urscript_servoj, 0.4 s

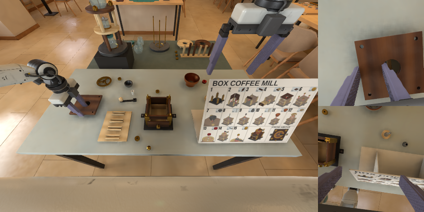R joints 119 46 -102 96 -69 98 -131, 461 -241 303, 0 0 -100, 0 -100 0, 128. L joints 96 60 -119 85 -85 66 -67, 481 412 31, 0 0 -100, 100 -1 0, 47. Torso joints 400. Base. Head 0 54. Camera 143 0 539, 58 0 -81, 0 -100 0
servoj([2.0847, 0.8048, -1.7753, 1.6668, -1.2042, 1.7072, -2.2935]) # right
rq_move(0) # right
servoj([1.6682, 1.0462, -2.0833, 1.4830, -1.4802, 1.1505, -1.1777]) # left
rq_move(161) # left
set_torso([0.400])
set_base([0.000, 0.000, 0.0000])
set_head([-0.0015, 0.9486])

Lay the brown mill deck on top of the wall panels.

servoj([2.0833, 0.8054, -1.7759, 1.6666, -1.2052, 1.7060, -2.2945]) # right
servoj([1.7807, 1.0371, -2.0859, 1.6169, -1.4769, 1.2360, -1.0459]) # left
rq_move(180) # left
